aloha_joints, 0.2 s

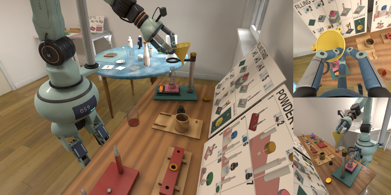R joints -25 -3 127 95 -8 48, 480 189 276, 71 21 -67, -31 -76 -57, 0, tips 0 -7 146, 5 4 145, -6 4 145. Torso joints 286. Base. Camera 766 -400 463, -50 69 -53, 83 56 -6
[-0.432, -0.044, 2.218, 1.664, -0.146, 0.839, 0.00, 0.000, -0.007, 0.146, 0.005, 0.004, 0.145, -0.006, 0.004, 0.145, 0.286, 0.000, 0.000, 0.000]

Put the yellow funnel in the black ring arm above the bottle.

[-0.627, -0.052, 2.174, 1.890, -0.428, 0.832, 0.11, 0.000, 0.012, 0.133, -0.014, -0.011, 0.129, 0.014, -0.013, 0.127, 0.280, 0.000, 0.000, 0.000]
